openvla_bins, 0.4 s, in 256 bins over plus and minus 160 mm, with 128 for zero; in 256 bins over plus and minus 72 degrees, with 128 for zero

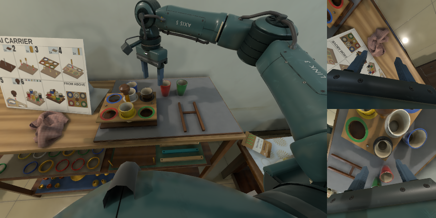R -43 -123 493, -1 69 72, -75 -48 46, 70. L -458 -44 286, 3 60 80, -73 56 -39, 70. Base. Head -14 46. Camera 1211, 0 -70 -72

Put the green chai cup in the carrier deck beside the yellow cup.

193 103 148 128 128 128 163 128 128 128 128 128 128 163 128 128 128 128 128
